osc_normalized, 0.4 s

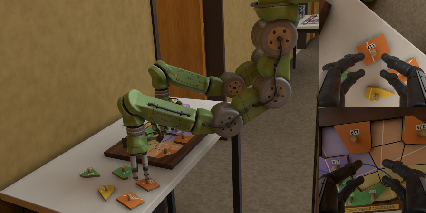R 531 26 70, 0 0 -100, 25 97 0, 36, tips 18 -26 146, 18 26 147, -18 26 146, -18 -25 146. L 502 361 51, 0 -1 -100, -42 91 -1, 30, tips 18 23 147, 18 -23 147, -18 -23 147, -18 23 146. Base. Camera 11 1334 657, 36 -88 -32, -93 -35 -10

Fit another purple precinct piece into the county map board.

[0.129, -0.677, -0.003, 0.000, -0.001, 0.211, 0.42, 0.000, 0.000, 0.000, 0.000, 0.000, 0.000, 0.000, 0.000, 0.000, 0.000, 0.000, 0.000, 0.000, 0.000, 0.000, 0.000, 0.000, 0.000, 0.52, 0.000, 0.000, 0.000, 0.000, 0.000, 0.000, 0.000, 0.000, 0.000, 0.000, 0.000, 0.000, 0.000, 0.000, 0.000]
